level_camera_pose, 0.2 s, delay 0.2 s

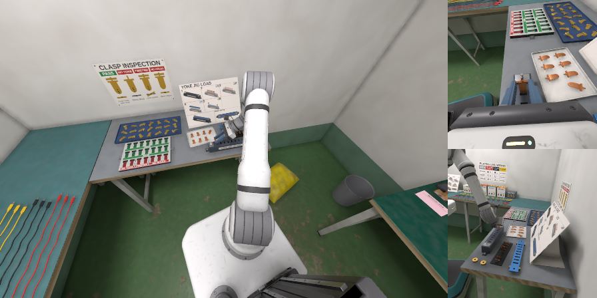R -45 680 636, -77 61 -17, -22 0 98, 24. Camera 766, 0 77 64, 100 0 0
R489670409423561483478500598024

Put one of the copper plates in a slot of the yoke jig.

R491674409429569484478500598022
